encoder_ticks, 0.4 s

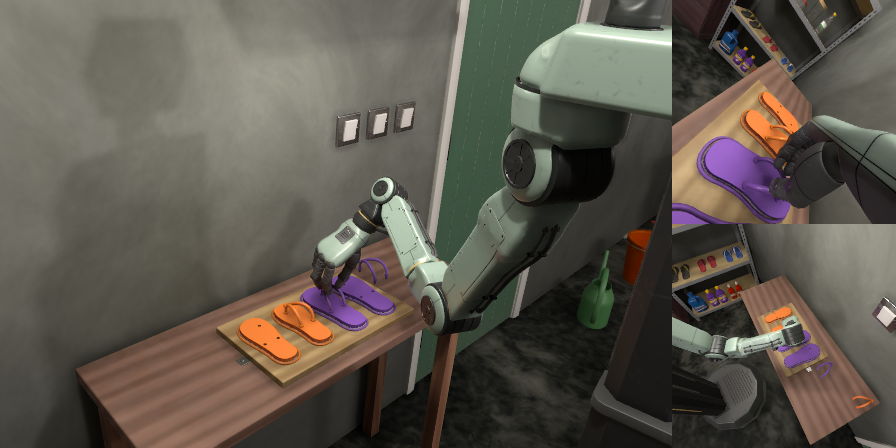R joints 34 22 91 41 -107 -98, 584 -183 890, 25 -8 -97, 27 96 -1, 15, tips 22 39 149, 31 72 150, 8 74 151, -13 48 80. Torso joints 664. Camera -122 769 1616, 54 -73 -43, -79 -61 5
2432,2303,3085,2516,828,932,15,22,39,149,31,72,150,8,74,151,-13,48,80,664

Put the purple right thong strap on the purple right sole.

2433,2308,3086,2523,822,939,14,20,39,149,31,73,150,8,73,150,-13,48,80,664
